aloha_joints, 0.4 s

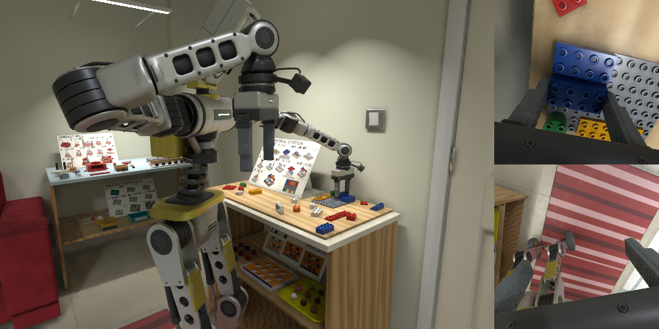R joints 107 75 -83 116 -75 109 -136, 350 -330 351, 0 0 -100, 0 -100 0, 110. L joints 75 63 -106 51 104 -62 -47, 440 562 47, 0 0 -100, -53 -85 0, 62. Torso joints 477. Base. Camera 538 -841 442, -38 91 -18, 92 38 -2
[1.301, 1.100, -1.856, 0.890, 1.824, -1.087, -0.818, 0.57, 1.873, 1.307, -1.453, 2.026, -1.309, 1.900, -2.374, 1.00, 0.477, 0.000, 0.000, 0.000]

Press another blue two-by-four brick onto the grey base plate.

[1.285, 1.079, -1.851, 0.863, 1.832, -1.082, -0.825, 0.48, 1.874, 1.307, -1.453, 2.026, -1.309, 1.900, -2.374, 1.00, 0.477, 0.000, 0.000, 0.000]
